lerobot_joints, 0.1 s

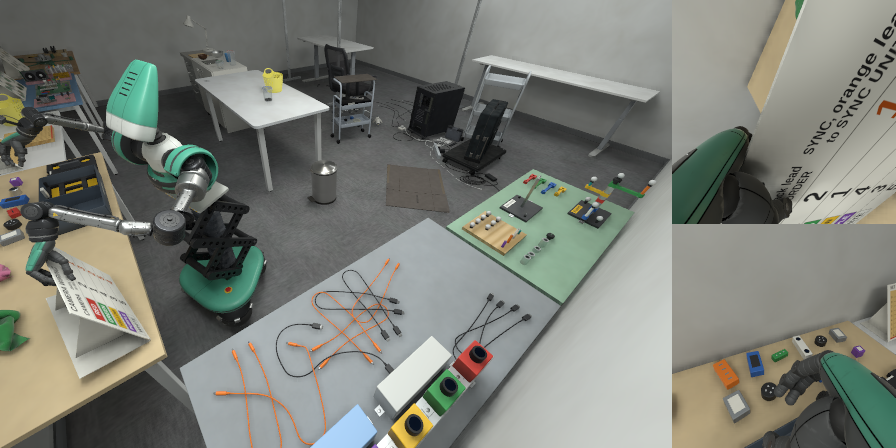R joints -31 75 74 124 63 -92 88, 438 -474 1108, 45 21 -87, 42 -91 0, 36, tips 15 22 124, 24 73 125, 6 72 125, -10 40 66, -22 39 60. L joints 87 40 -60 94 46 -106 15, 580 250 1014, -15 54 -83, -95 15 27, 0, tips 6 -36 123, 21 -48 124, 4 -48 123, -12 -48 122, -27 -48 109. Torso joints 213. Base. Camera 562 1220 1748, -62 -40 -68, -56 83 2
{"right_j1.pos": -30.8, "right_j2.pos": 75.4, "right_j3.pos": 73.6, "right_j4.pos": 124.2, "right_j5.pos": 62.8, "right_j6.pos": -92.2, "right_j7.pos": 87.8, "right_grip.pos": 37, "right_thumb_x.pos": 15.0, "right_thumb_y.pos": 21.6, "right_thumb_z.pos": 124.4, "right_index_x.pos": 23.6, "right_index_y.pos": 72.6, "right_index_z.pos": 125.4, "right_middle_x.pos": 5.9, "right_middle_y.pos": 72.2, "right_middle_z.pos": 125.1, "right_ring_x.pos": -9.9, "right_ring_y.pos": 39.9, "right_ring_z.pos": 66.3, "right_little_x.pos": -21.5, "right_little_y.pos": 38.9, "right_little_z.pos": 60.0, "left_j1.pos": 87.2, "left_j2.pos": 39.9, "left_j3.pos": -60.2, "left_j4.pos": 93.9, "left_j5.pos": 45.6, "left_j6.pos": -106.4, "left_j7.pos": 14.6, "left_grip.pos": 0, "left_thumb_x.pos": 6.3, "left_thumb_y.pos": -35.8, "left_thumb_z.pos": 122.6, "left_index_x.pos": 20.6, "left_index_y.pos": -47.5, "left_index_z.pos": 124.2, "left_middle_x.pos": 4.0, "left_middle_y.pos": -48.3, "left_middle_z.pos": 123.3, "left_ring_x.pos": -12.1, "left_ring_y.pos": -47.8, "left_ring_z.pos": 122.4, "left_little_x.pos": -26.9, "left_little_y.pos": -48.1, "left_little_z.pos": 108.9, "t1.pos": 212.6, "forward.pos": 0.0, "left.pos": 0.0, "turn_left.pos": 0.0}

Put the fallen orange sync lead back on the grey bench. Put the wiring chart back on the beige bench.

{"right_j1.pos": -30.8, "right_j2.pos": 75.4, "right_j3.pos": 73.6, "right_j4.pos": 124.3, "right_j5.pos": 62.8, "right_j6.pos": -92.2, "right_j7.pos": 87.8, "right_grip.pos": 38, "right_thumb_x.pos": 15.0, "right_thumb_y.pos": 22.1, "right_thumb_z.pos": 124.3, "right_index_x.pos": 23.7, "right_index_y.pos": 72.8, "right_index_z.pos": 125.3, "right_middle_x.pos": 6.5, "right_middle_y.pos": 71.8, "right_middle_z.pos": 125.3, "right_ring_x.pos": -9.9, "right_ring_y.pos": 39.9, "right_ring_z.pos": 66.4, "right_little_x.pos": -21.1, "right_little_y.pos": 38.2, "right_little_z.pos": 59.5, "left_j1.pos": 86.5, "left_j2.pos": 40.1, "left_j3.pos": -60.3, "left_j4.pos": 94.1, "left_j5.pos": 45.4, "left_j6.pos": -105.9, "left_j7.pos": 14.9, "left_grip.pos": 0, "left_thumb_x.pos": 11.6, "left_thumb_y.pos": -67.0, "left_thumb_z.pos": 107.7, "left_index_x.pos": 18.9, "left_index_y.pos": -29.7, "left_index_z.pos": 114.4, "left_middle_x.pos": 4.2, "left_middle_y.pos": -43.4, "left_middle_z.pos": 120.3, "left_ring_x.pos": -10.9, "left_ring_y.pos": -41.0, "left_ring_z.pos": 119.2, "left_little_x.pos": -26.2, "left_little_y.pos": -46.7, "left_little_z.pos": 108.3, "t1.pos": 212.7, "forward.pos": -0.1, "left.pos": -0.2, "turn_left.pos": 0.0}
